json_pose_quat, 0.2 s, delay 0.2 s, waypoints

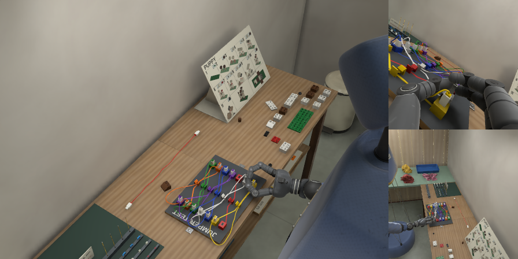R 566 -334 61, 90 43 -4, 40 -80 46, 0, tips 0 -11 160, 15 0 155, -15 14 163. Base. Camera -80 654 1445, 49 -52 -69, -73 -68 -1
{"arm": {"position": [0.566, -0.334, 0.061], "rotation": [0.010, 0.647, 0.320, 0.692], "gripper": 0.000, "thumb": [0.000, -0.011, 0.160], "index": [0.015, 0.000, 0.155], "middle": [-0.015, 0.014, 0.163]}, "base": [0.000, 0.000, 0.000]}

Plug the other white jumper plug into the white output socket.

{"arm": {"position": [0.566, -0.334, 0.057], "thumb": [0.000, 0.009, 0.145], "index": [0.015, -0.006, 0.151], "middle": [-0.015, -0.010, 0.149]}}
